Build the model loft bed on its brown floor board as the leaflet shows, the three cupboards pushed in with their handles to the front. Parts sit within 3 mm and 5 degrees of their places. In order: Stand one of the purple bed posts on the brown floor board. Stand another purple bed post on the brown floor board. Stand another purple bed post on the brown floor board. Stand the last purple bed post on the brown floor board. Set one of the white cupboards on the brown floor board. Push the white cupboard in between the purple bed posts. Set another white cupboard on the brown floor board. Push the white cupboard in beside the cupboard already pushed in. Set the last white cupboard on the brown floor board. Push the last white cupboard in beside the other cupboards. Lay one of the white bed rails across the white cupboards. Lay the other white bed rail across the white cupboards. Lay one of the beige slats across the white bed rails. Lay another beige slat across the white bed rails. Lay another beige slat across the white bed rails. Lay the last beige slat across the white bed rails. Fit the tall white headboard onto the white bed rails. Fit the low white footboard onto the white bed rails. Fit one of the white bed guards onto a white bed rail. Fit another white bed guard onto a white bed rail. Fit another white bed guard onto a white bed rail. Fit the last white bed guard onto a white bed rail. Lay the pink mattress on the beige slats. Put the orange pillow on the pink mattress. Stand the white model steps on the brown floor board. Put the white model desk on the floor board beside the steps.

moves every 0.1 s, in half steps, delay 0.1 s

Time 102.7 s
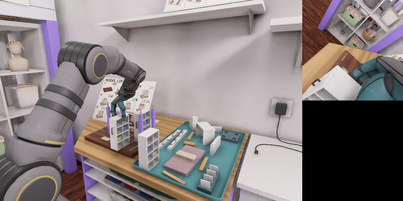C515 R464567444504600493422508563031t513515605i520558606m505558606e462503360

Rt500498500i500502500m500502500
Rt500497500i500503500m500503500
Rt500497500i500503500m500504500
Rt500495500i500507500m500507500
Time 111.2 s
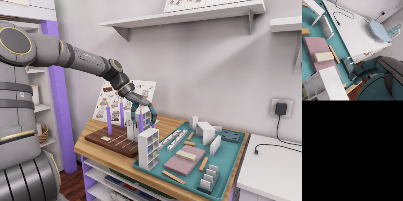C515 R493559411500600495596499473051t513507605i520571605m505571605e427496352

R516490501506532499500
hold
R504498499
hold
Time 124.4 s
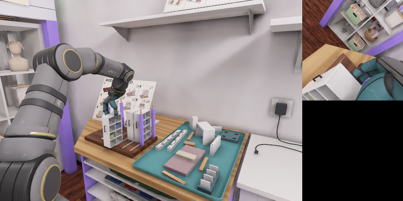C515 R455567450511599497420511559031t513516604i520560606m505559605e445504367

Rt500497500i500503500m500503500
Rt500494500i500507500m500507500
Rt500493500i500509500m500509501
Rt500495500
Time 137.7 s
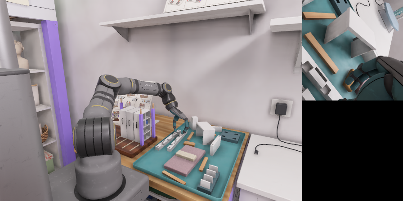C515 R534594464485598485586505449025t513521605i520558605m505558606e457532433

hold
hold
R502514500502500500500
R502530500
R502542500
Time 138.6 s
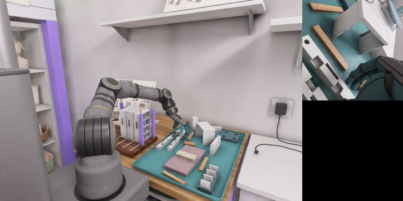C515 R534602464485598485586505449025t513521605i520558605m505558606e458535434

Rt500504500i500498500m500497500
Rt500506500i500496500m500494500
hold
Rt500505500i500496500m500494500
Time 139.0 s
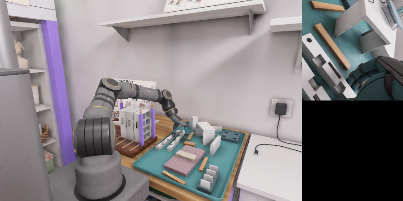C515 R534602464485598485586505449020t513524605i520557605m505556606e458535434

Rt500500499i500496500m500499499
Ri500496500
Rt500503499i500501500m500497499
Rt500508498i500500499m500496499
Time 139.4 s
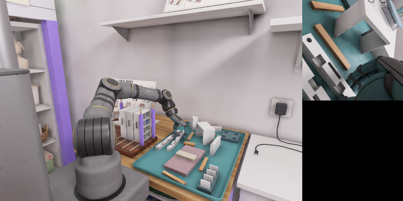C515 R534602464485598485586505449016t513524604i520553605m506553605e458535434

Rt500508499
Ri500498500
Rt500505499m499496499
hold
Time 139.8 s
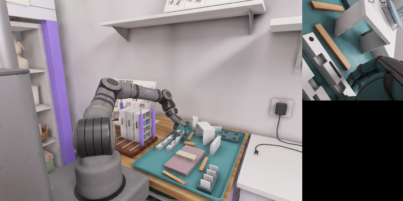C515 R534602464485598485586505449015t513526605i520554605m506553606e458535434

hold
R502498498
Re498506502
R502496500
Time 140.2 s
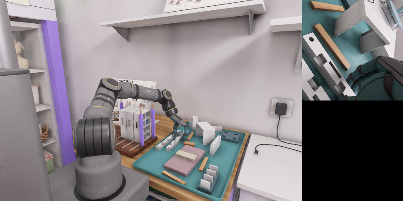C515 R534602464485598485586505449015t513526605i520553606m505552606e458535434

R502494500
R500486500
R500480500
R500474500
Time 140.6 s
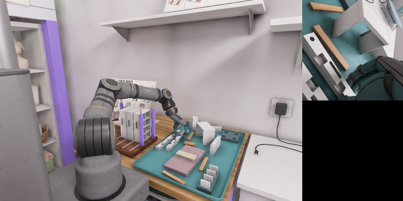C515 R534600464485598485586505449015t513526605i520553606m505552606e457535434

R502472500
R502480498
hold
hold
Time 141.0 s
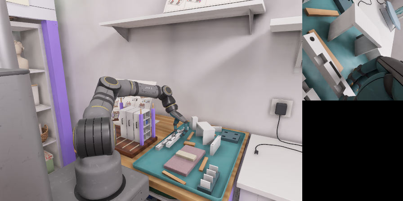C515 R534596464485598485586505449015t513526605i520553606m505552606e457533433

hold
R490474504500492500500
R477448508500484500500
R460418515500474500500
R452398516500468500500
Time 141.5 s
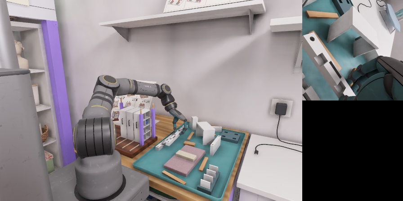C515 R533593464486598485588505453015t513526605i520553606m505552606e455531432

R446386517498464500500
R444380517498464500500e451444457
R440380520498462500500e456446454
R440382520500462498500
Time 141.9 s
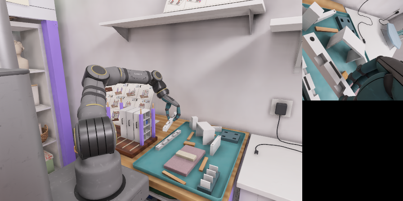C515 R522572467490598482596505474015t513526605i520553606m505552606e445518424

R438386520500458500500
R438392518500456500500
R438408520498454500500
R438428520500454498500
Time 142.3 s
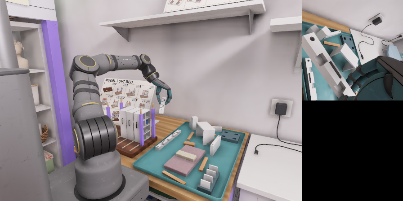C515 R512553471495598480600504498015t513526605i520553606m505552606e440509414

R440454520500454498500
R444474517500452498500
R446490517500452500500
R446496517500452500500
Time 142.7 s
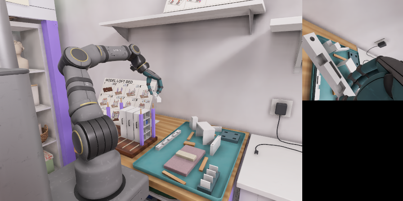C515 R503545474502598480597503523015t513526605i520553606m505552606e437505408

R446498517500454500500
R448498517500454500500e489482457
R448500517500454500500
R448500517500452500500
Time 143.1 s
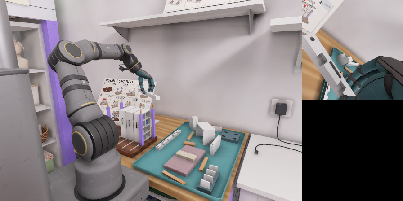C515 R492545477508598481586503552015t513526605i520553606m505552606e434500398

R448500517502452500500
R452500514502452500500
R456504513502456500500
R461512512500460500500
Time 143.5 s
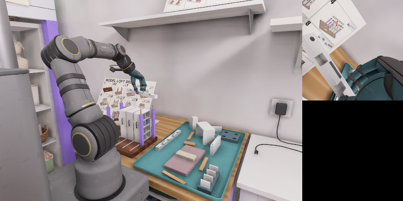C515 R483545480514598485568502574015t513526605i520553606m505552606e436497391

R473528508500470500500
R487540504500482500500
R494532501
R500518500
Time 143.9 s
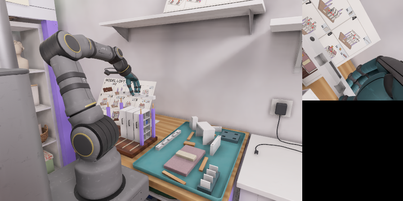C515 R479550482517598487554502584015t513526605i520553606m505552606e437495389

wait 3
R502498500
hold
hold
R504498499
hold
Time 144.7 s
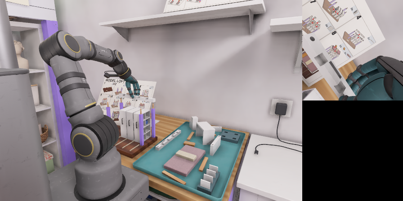C515 R479551482517598487554502584015t513526605i520553606m505552606e437495389

hold
R502502500502498500500
R500506500
R500508500
R502508500
R502510500
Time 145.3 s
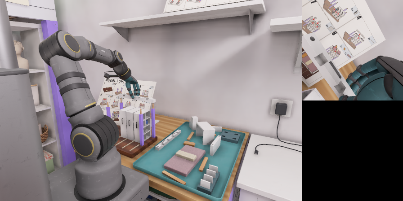C515 R479552482517598488553501585015t513526605i520553606m505552606e437495389

R502512500
hold
hold
hold
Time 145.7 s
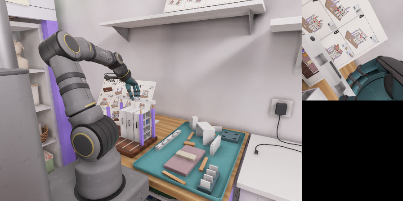C515 R479554482517598488553501585015t513526605i520553606m505552606e436496389

hold
R502508500
R502514500
R502520500
R504522499
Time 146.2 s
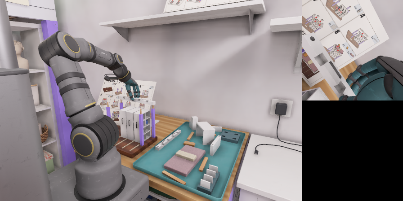C515 R479555482517598488553501585015t513526605i520553606m505552606e436496390

R502522500
R502520500t500504499
R502514500t500501500i500499500m500499500
Rt500499500i500501500m500501500
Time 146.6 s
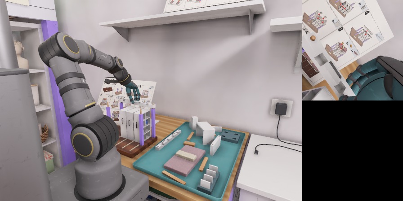C515 R479559482517598488553501585015t513525605i520553606m505552606e435496390

R502502500t500499500i500502500m500502500
Rt500498500i500503500m500502500
Rt500498500i500503500m500503500
Rt500495500i500505500m500506500
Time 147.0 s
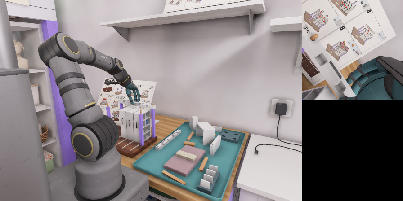C515 R479560482517598488553501585020t513523605i520556606m505555606e435496390

hold
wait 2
Rm500500499
hold
hold
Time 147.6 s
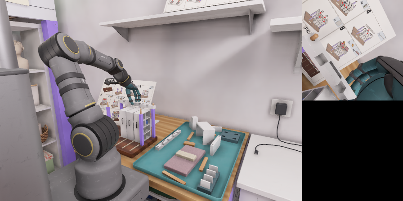C515 R479560482517598488553501585028t513519605i520560606m505560605e435496390

hold
R513478496496498499500t500502500i500498500m500498500
R525458492490494500500t500505499i500497499
R548450482480486501500t500502500i500498500
R569456475472480503500
R580464469464474506500
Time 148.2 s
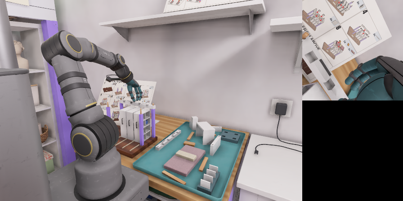C515 R483554480518597482549507587023t513522604i520558605m505558605e442494390

R584470468462472506500
R578476469463470508500
R570482472465468510500
R561488476468466513500
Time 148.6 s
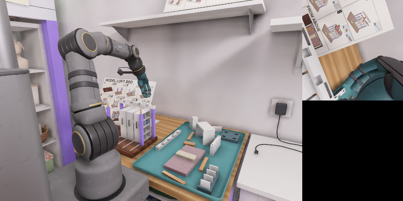C515 R495549474519592467536525590024t513521605i520558606m505558605e449493394

R553492479472464515500
R548496482475462518500
R546498482477460520500
R544500483481460519500
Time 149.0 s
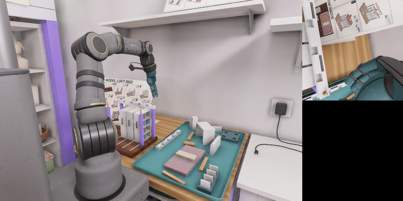C515 R506547470520586454511545589024t513521605i520558606m505558605e456496403

R543502481485460521500
R543500481489458522500
R543502481494458523500
R542506481498458523500
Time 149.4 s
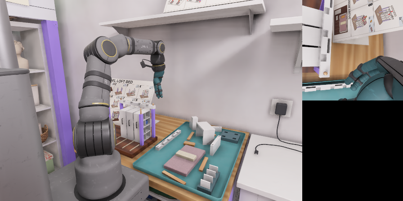C515 R513547467521585451484552584024t513521605i520558606m505558605e464499407

R538518482502458524500
R534534482506458523500
R532554485512458522500
R528574485515460520500e525508506
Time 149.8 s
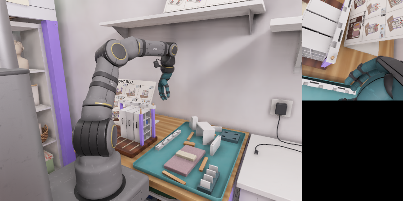C515 R519551464521588457457547577024t513521605i520558606m505558605e471501409

R522590486519460517500e523508506
R518606487523462517500e524512508
R516618489525462516500
R515624490525464516500
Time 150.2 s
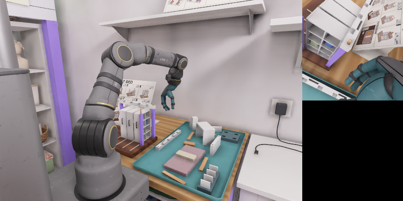C515 R523567462519594472435533568024t513521605i520558606m505558605e475503410

R513622492525466514500
R509606492518474511500
R507586495513484506500
R504554497507492503500
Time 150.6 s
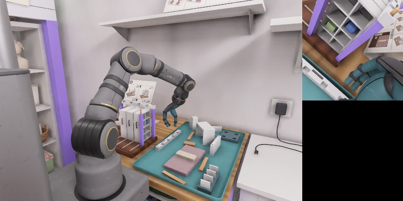C515 R524587462515598487421519558024t513521605i520558606m505558605e482508413

hold
hold
hold
hold
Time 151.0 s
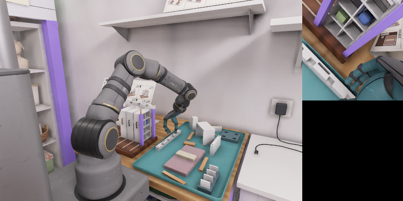C515 R525592462514598490420517557024t513521605i520558606m505558605e483509414

R500516498
R500530498
R500538498
R502530500
R509518494
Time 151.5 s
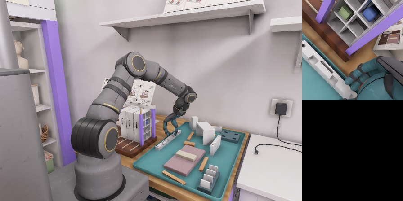C515 R524597461514598490420517557024t513521605i520558606m505558605e484511415

R516508489
R523504482
R525502482
R527502481e509508503
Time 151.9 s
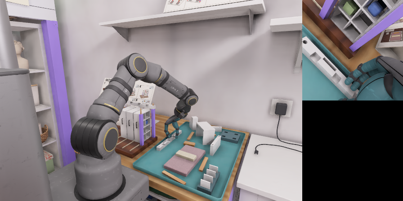C515 R527598460514599490420517557024t513521605i520557605m505558605e485511415

R525502482i500501500
hold
R509500494
R504492497
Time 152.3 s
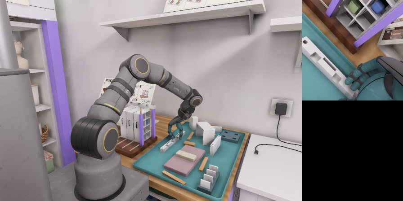C515 R530598457514599490420517557024t513521605i520558605m505558605e486512415

R504482499
R502470500
R500464500
R500470500
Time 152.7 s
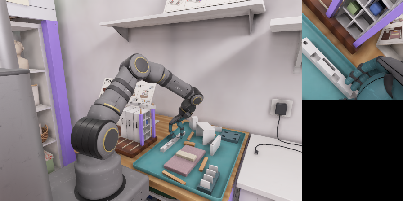C515 R531595457514598490420517557024t513521605i520558605m505558605e486511414

hold
hold
hold
hold
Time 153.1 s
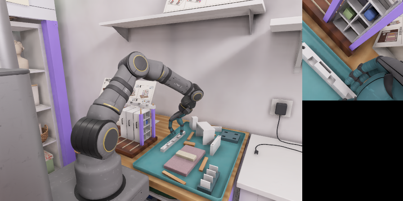C515 R531592457514598490420518557024t513521605i520558605m505558605e485510413

hold
hold
R500502498
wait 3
R494492503506500501500t500497500i500502500m500502500
R489484506512500502500
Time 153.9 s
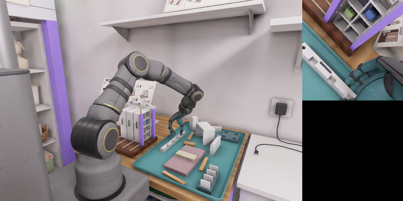C515 R531593457514598490420517557024t513521605i520558605m505558605e485510413

R483480509521498503500
R481486509523498504500
R487506508519498503500
R492526503
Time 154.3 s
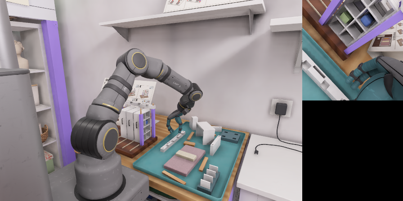C515 R528590459513599501419510558029t513518605i520560605m505560605e485507410

R498528502
hold
hold
hold
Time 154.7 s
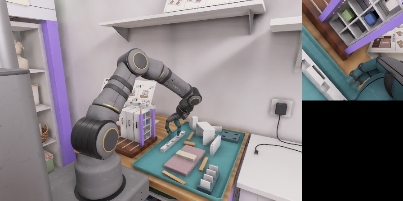C515 R527594459512599504419508558029t513518605i520560605m505560605e485507410

hold
R500516500
R500534500
R500546500
R500544500
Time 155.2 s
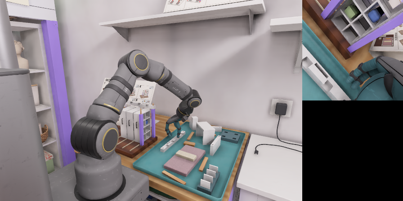C515 R527597460512599504419508558029t513518605i520560605m505560605e486508411

R502530500
R502514498
hold
Rt500505500i500497500m500497500
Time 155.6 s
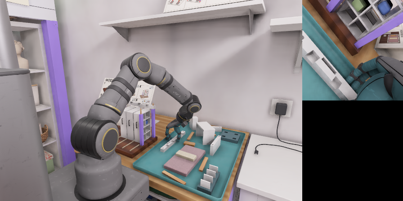C515 R527602459512599504419508558029t513518605i520560605m505560605e488511413

Rt500507500i500495500m500495500
Ri500495500
Rt500506500i500495500m500495500
Rt500505500i500495500m500495500
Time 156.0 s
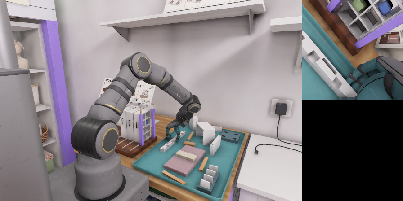C515 R527602459512599504419508558017t513525605i520555605m505555605e488511413

Rt500503500i500494500m500495500
Rt500504498i500498499m500499499
Rt501507498m500499499
hold
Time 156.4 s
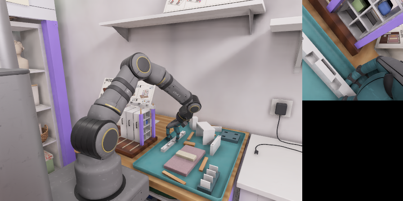C515 R527602459512599504419508558015t513526605i521553605m505553605e488511413

Ri499498499
Rt500505499m500498499
hold
hold
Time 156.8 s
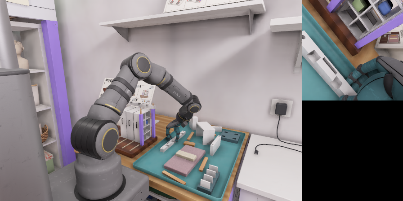C515 R527602459512599504419508558015t513526605i520554605m505554605e488511413

R500498500
hold
R500494500
R500492500
R502488500
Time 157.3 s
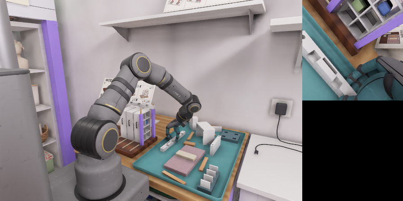C515 R527601459512599504419508558015t513526605i520554605m505554605e487510412

R502482500
R502476500e489492498
R500472500
R500478500
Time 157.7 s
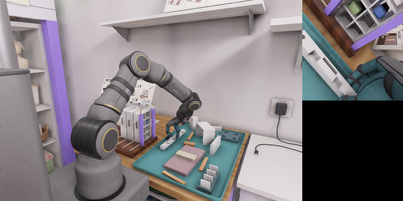C515 R527598459512599504419508558015t513526605i520554605m505554605e486509412

hold
hold
hold
hold
R498472500500494500500
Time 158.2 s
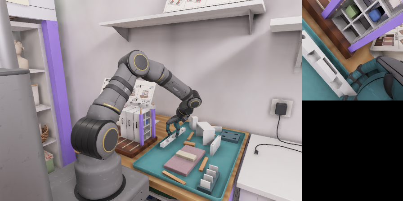C515 R527597459512599504419508558015t513526605i520554605m505554605e486509412

R496442499500486500500
R492404499500476500500
R490382500500470502500
R488368500500466502500
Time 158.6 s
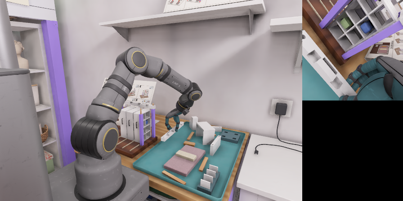C515 R526586460512599505414508550015t513526605i520554605m505554605e484506410

R488364498500464502500
R482364499500462500500e490486487
R475368498500458500500e491490493
R462384500500454500500
